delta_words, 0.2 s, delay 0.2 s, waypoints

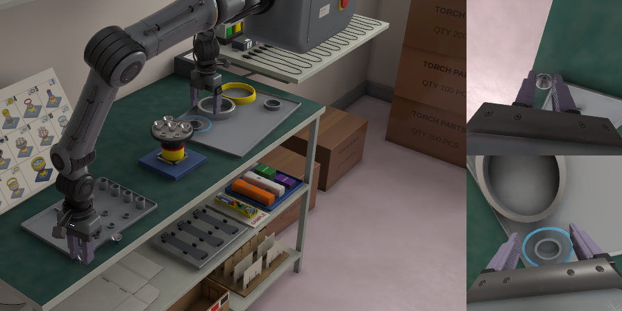R -49 1059 2027, 0 100 -1, 81 -1 -59, 84. L -323 1084 1274, -1 100 0, -88 0 47, 30. Base. Camera 1125, 2 53 85, 100 -4 0

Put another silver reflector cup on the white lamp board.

R up 1 near 1 L right 24 up 49 away 53 tipaway 0 close 2 B500500500
